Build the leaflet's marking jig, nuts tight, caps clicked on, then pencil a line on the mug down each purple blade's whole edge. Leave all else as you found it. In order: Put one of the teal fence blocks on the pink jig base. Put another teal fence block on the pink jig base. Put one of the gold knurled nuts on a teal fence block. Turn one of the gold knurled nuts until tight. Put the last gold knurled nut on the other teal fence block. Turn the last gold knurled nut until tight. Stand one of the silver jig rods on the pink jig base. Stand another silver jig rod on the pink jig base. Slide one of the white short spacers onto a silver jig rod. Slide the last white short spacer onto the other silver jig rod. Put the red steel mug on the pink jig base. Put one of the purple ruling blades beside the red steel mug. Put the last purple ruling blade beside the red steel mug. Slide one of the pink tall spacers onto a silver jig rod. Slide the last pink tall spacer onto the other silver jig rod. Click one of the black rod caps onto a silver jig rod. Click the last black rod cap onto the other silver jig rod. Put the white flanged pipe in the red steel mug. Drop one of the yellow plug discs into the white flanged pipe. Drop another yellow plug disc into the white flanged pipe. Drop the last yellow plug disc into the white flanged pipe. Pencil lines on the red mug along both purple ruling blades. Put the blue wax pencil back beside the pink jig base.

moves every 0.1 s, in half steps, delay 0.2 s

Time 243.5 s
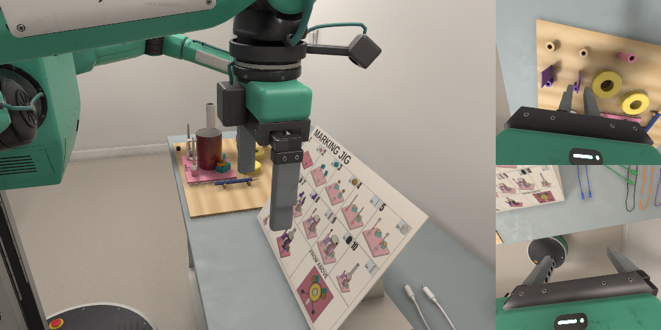C526 R504552334499600500527500404110e422510292 L503627574499600500526500404021e415546589

L498522499
L496514499500500500500
hold
hold
L499498502500500500479
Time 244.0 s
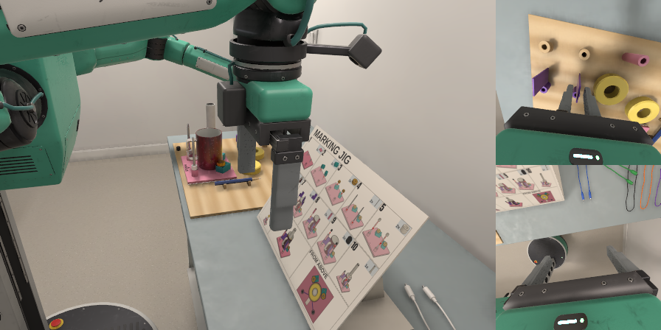C526 R504552334499600500527500404110e422510292 L503633574499600501526501404021e416549588

hold
hold
hold
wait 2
L498474499
L496450499e497474501
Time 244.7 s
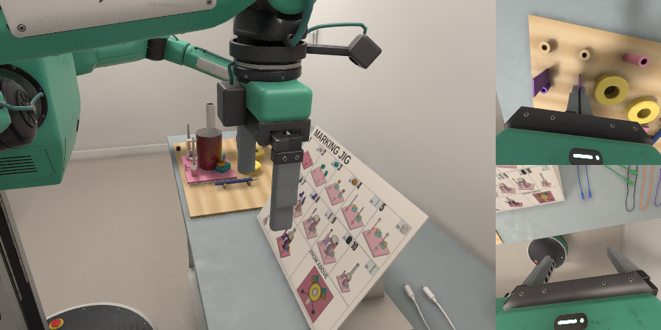C526 R504552334499600500527500404110e422510292 L503633574499600501526501404002e416549588

L494436498500502500500
L493434491500504500500
L482442470500516500500
L469448446500530500500
L454448429500540500500e480470507
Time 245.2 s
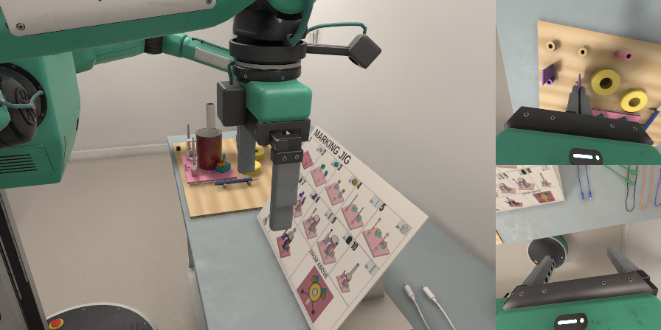C526 R504552334499600500527500404110e422510292 L502619572500600501523501403002e413541590

L445444419500548500500
L440444422499548502500
L441446431499544502500
L447456448499538502500
L455466461497532501500
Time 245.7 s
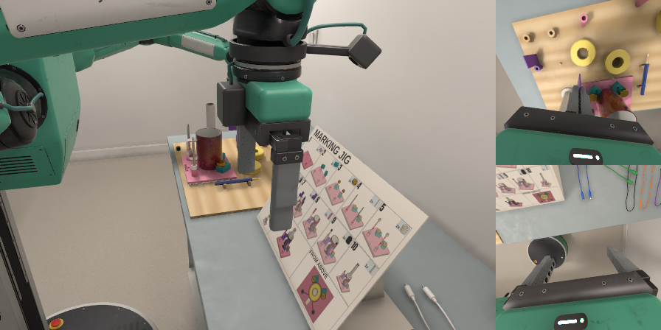C526 R504551334499600500527500404110e422510292 L489605552500600501483502401002e405535592

L465474474497522501500
L470480482499516502500
L465480480500520500500e485488505
L452476473500528500500e481486506
L437474468500534500500e473490509
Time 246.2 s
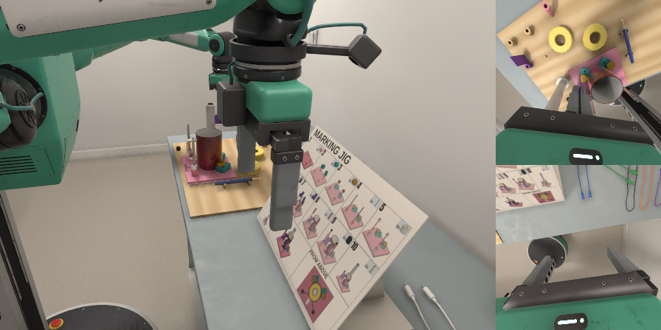C526 R504552334499600500527500404110e422510292 L479597543500600501460501409002e400532594

L428476469499536502500
L437480474499532502500
L449488483500526500500
L460492487500520500500
L465494491499516502500
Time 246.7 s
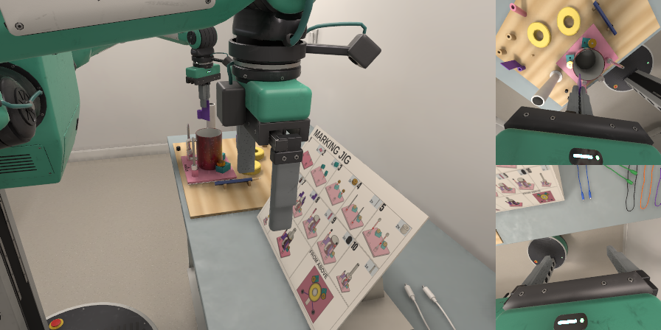C526 R504551334499600500527500404110e423510292 L463591535500600501434501425002e392531597

L468498494499514502500
L472502496500512500500
L482508497
L494514500500502500500
L498510499
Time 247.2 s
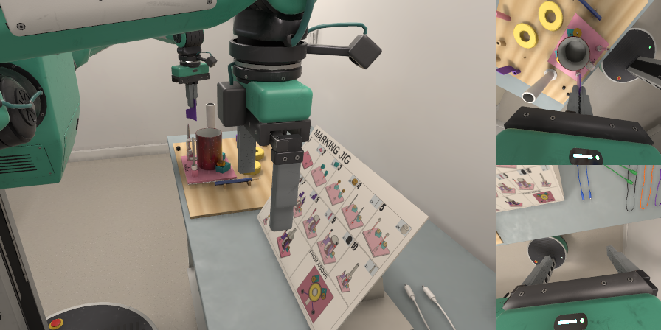C526 R504551334499600500527500404110e423510292 L455591533500600501424500435002e388532598

hold
hold
hold
L497514501
L499532502e504506500
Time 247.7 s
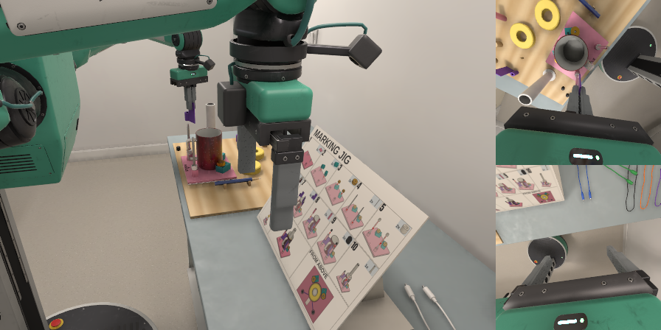C526 R504551334499600500527500404110e423510292 L455592533500600501424500435002e388533598

L497544501e507510498
L497552501e506516500
L497566501e508524501
L497576501e510528502
L498570499e516526497
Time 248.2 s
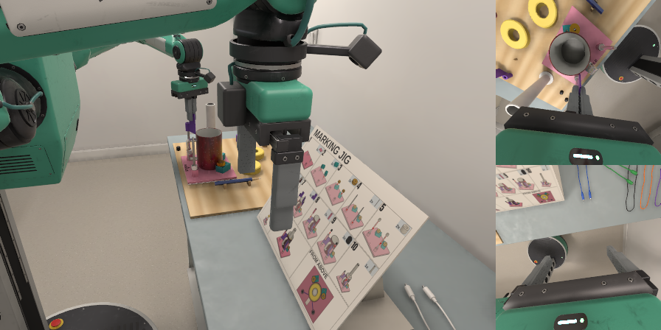C526 R504552334499600500527500404110e423510292 L454606533500600500424500435002e390537598

L498556499500498500500e513518499
L499536502500492500500
L500520504498486499500
L500508504498484499500
L499502504501484498500
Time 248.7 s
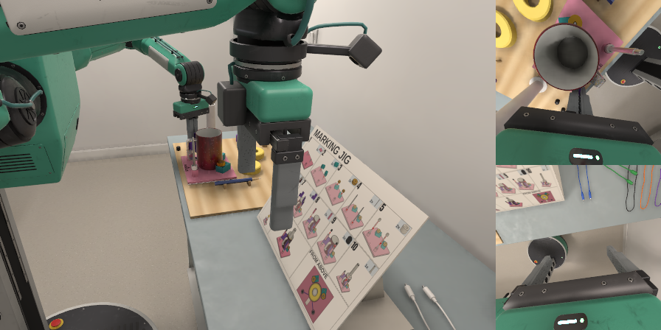C526 R504552334499600500527500404110e423510292 L455620533499600500428499431002e392541598

L499500502
hold
hold
L498500499500500500513
hold
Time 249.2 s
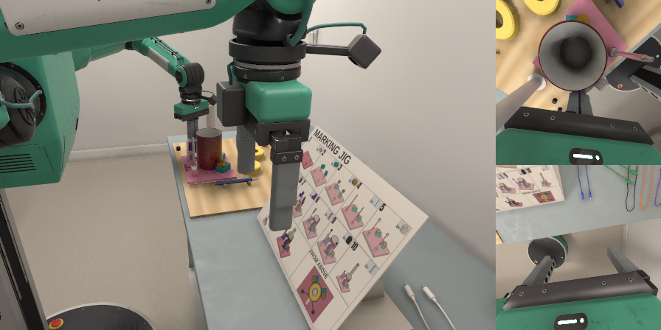C526 R504552334499600500527500404110e423510292 L455620534500600500433500426002e392542598

hold
L497498501
L497484501
L497462501
L497446501
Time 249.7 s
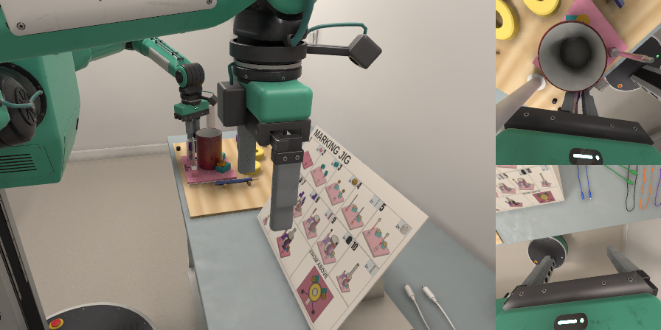C526 R504552334499600500527500404110e423510292 L455619534499600500433500426015e392541598

L497440501
L509450505500496500506
L523476513500488500500
L539494526500482500500
L554502538500476500500e519494494
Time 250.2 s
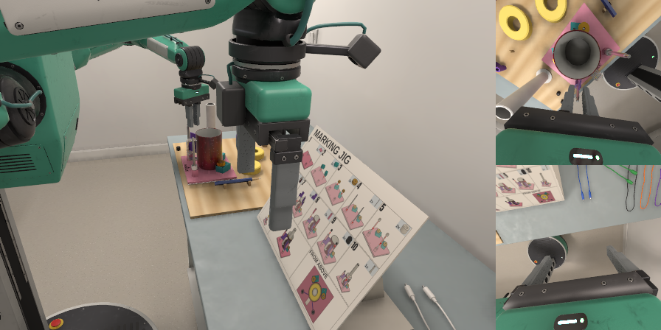C526 R504551334499600500527500404110e423510292 L458607535500600500436500423021e391538598

L554502539500476500500e519494494
L542500531500480500500e517500496
L531500527500482500500e515500495
L528500528501484498500e510500497
L537508538501478498500e517502494
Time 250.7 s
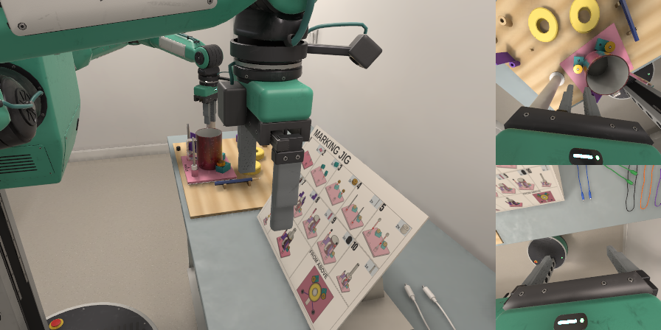C526 R504552334499600500527500404110e422510292 L470607544499600500453500412021e395537597

L553522557500468500500
L563530577500462500500
L562534590501456498500
L557534598501454498500
L551532603501454498500e522514491
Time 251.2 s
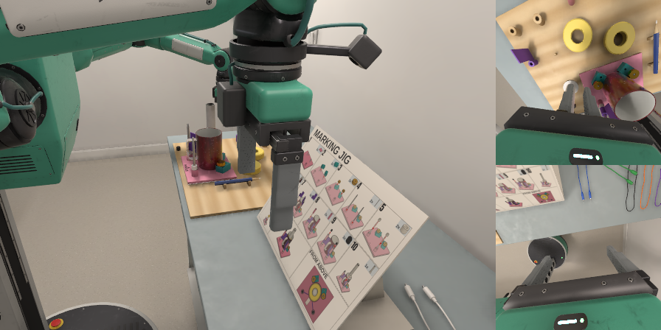C526 R504552334499600500527500404110e422510292 L485614561499600500482500402021e401540595

L542526599501458498500e525512490
L532522591501464498500e522514491
L522516577501470498500e515512493
L515512561501476498500e515510493
L509510540503484499500
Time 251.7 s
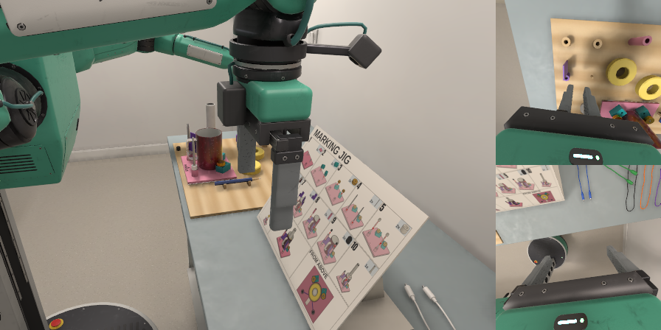C526 R504551335499600500527500404110e422510292 L497621587499600500519500402021e406544593

L504512519
L500510506500498500500
hold
hold
hold
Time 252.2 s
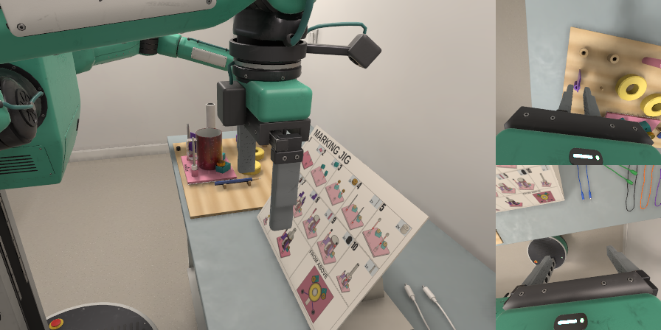C526 R504551335499600500527500404110e422510292 L498624592499600500526500404021e408545592

hold
hold
L498498499
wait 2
L498514499
L498530499
L498536499
L498532499
L498524499
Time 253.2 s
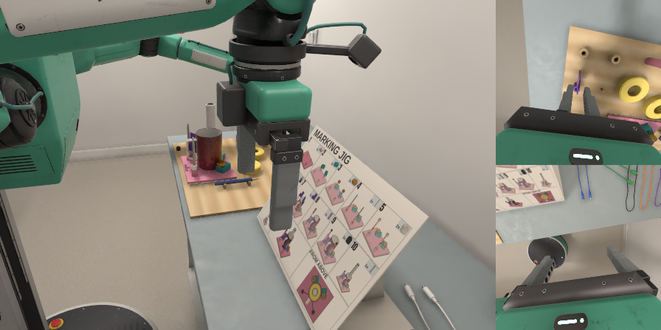C526 R504552334499600500527500404110e422510292 L498628592499600500526500404021e409548592

L498512499
L498504499
hold
hold
L497500501501500498479
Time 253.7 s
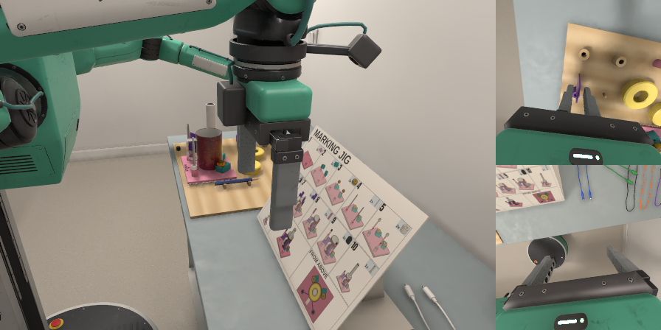C526 R504551334499600500527500404110e422510292 L498633592499600500526500404021e409550592

hold
hold
hold
hold
hold
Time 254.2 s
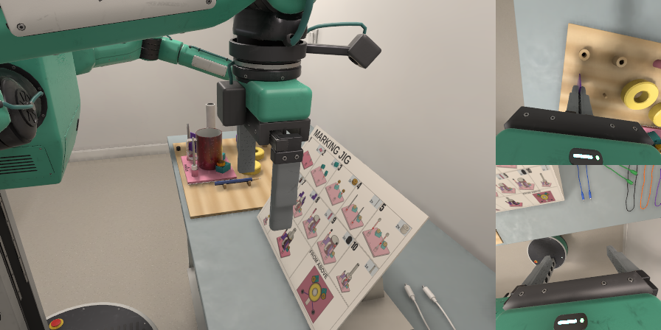C526 R504551335499600500527500404110e422510292 L498633592500600501526501404002e409550592

L498472499
L498446499e500476500
L495434496500498500500e497466501
L490432488500494500500
L480440462499484502500
L468450439499474502500
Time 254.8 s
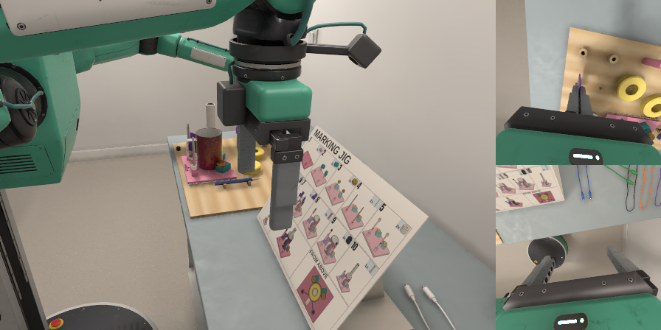C526 R504552334499600500527500404110e422510292 L497620591500600501528501404002e406543593

L456450417500466500500
L449444404500460500500
L447440397498456499500e479470505
L447442397497456501500
L447446397497456501500
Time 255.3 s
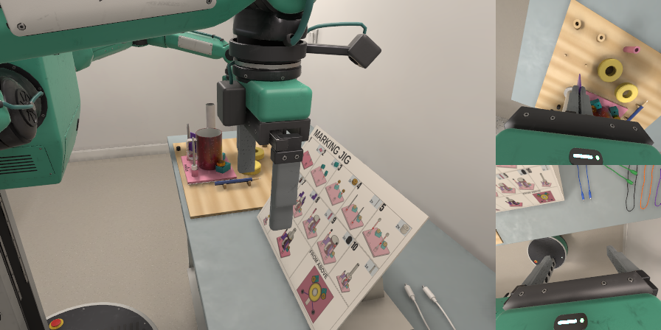C526 R504551334499600500527500404110e422510292 L486606568500600501558501419002e398536596

L447450397497456501500
L446458394497456501500
L443466391499454502500e517472489
L445476391500454500500e525470486
L448484395498456499500e533476480
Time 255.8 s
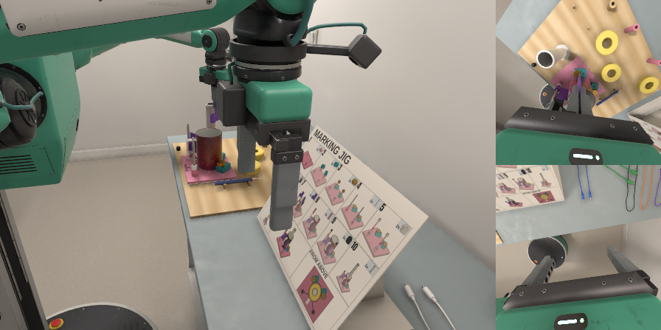C526 R504551335499600500527500404110e422510292 L472593539500600501587501450002e398530595

L454488408497462501500e532480482
L460490425497468501500e530482482
L471494446497478501500
L479500464497486501500
L489508483500492500500
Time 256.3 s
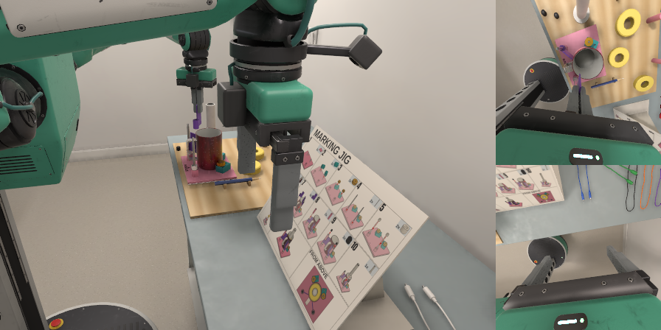C526 R504552334499600500527500404110e423510292 L461590517500600501598501480002e405524590

L495514496
L497510501
L497504501
hold
hold
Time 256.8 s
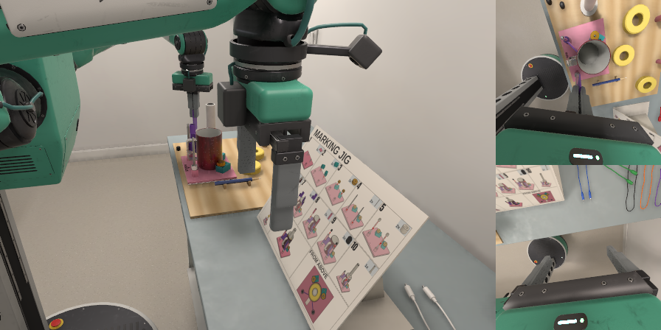C526 R504552334499600500527500404110e422510292 L460593514499600501599501484002e407524589

L497514503
L499530504
L499544504
L497552501498500499500
L497566501e513530499
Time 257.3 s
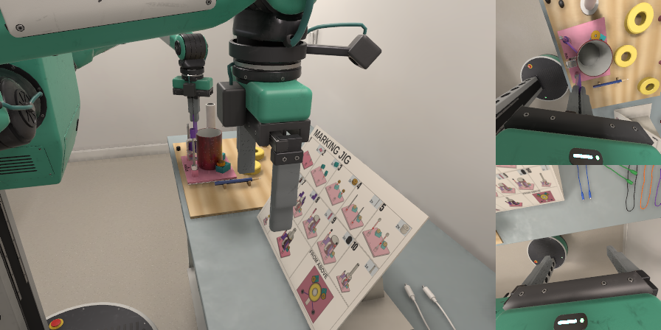C526 R504552334499600500527500404110e422510292 L460599515499600501599501484002e408527590

L497576501e516528497
L497570501
L497556501
L500536500500508500500
L502520501500516500500
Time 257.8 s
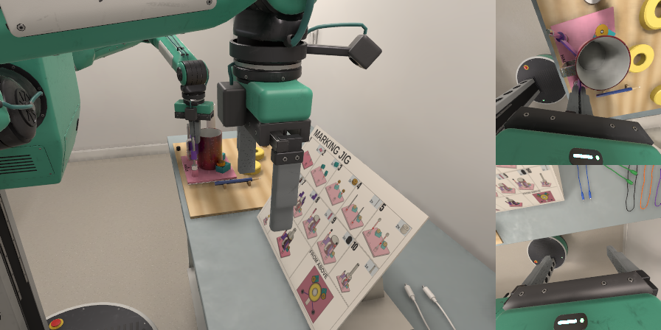C526 R504552334499600500527500404110e422510292 L460617514499600500599501484002e412535590

L500508500501516498500
L500502500501514498500
hold
hold
L499498502500500500513
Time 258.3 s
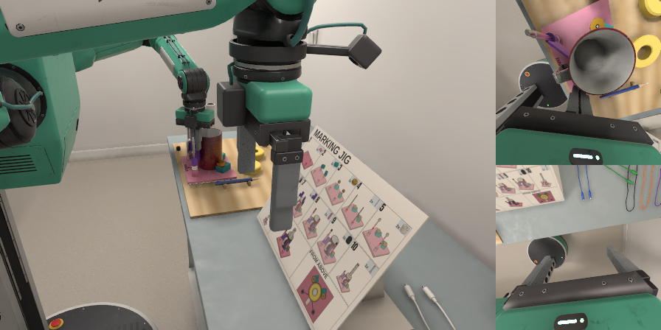C526 R504552334499600500527500404110e422510292 L460620514500600500596500472002e413537589

hold
hold
hold
L496494500
L496476500
L497454501
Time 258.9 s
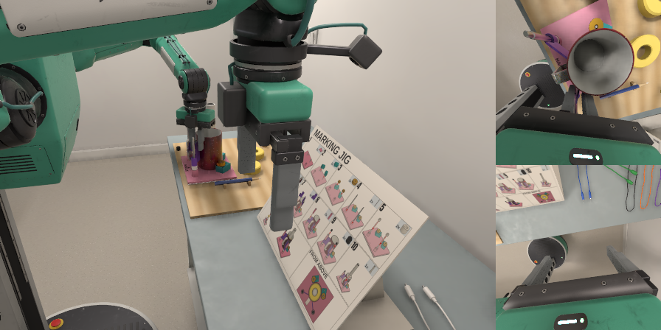C526 R504552334499600500527500404110e422510292 L461620514500600500596501472015e413537589

L498442499
L502442501500502500517e491468501
L516462504500504500500
L537486505500506500500
L566500506499512502500
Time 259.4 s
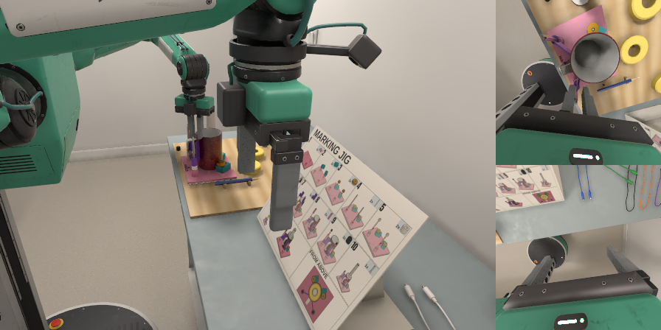C526 R504552334499600500527500404110e422510292 L461607514500600500596500471027e411530589

L593504509500516500500
L607506511500518500500e556506465
L614508509500520500500e560506459
L616520510499520497500e565516452
L614532509499520497500
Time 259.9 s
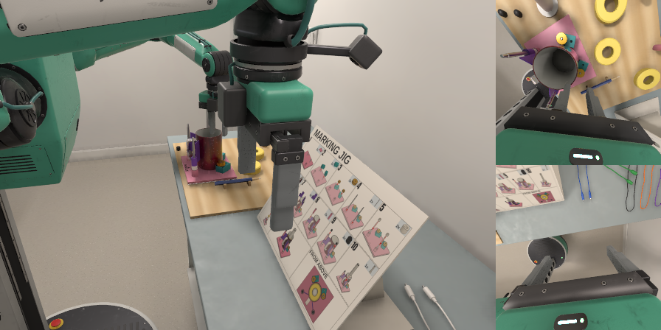C526 R504552334499600500527500404110e422510292 L485608516499600500591501458032e424532581

L614536511501520498500
L613536513501520498500
L612536510501520498500e565536430
L610536509501520498500e564538422
L599532510501518496500e560540420
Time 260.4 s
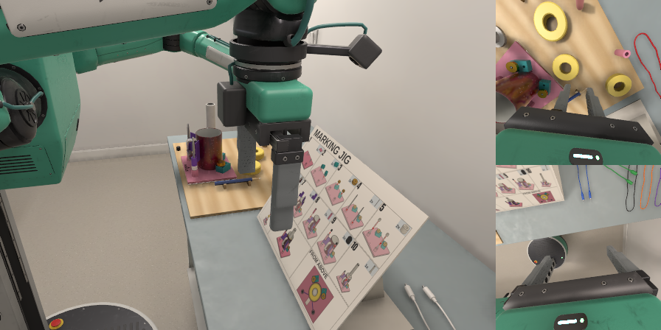C526 R504552334499600500527500404110e422510292 L517617519498600500581501442032e442541565

L584528508501516496500e550538425
L566520508501512496500
L547518507501508498500
L526518505
L509514504501502498500
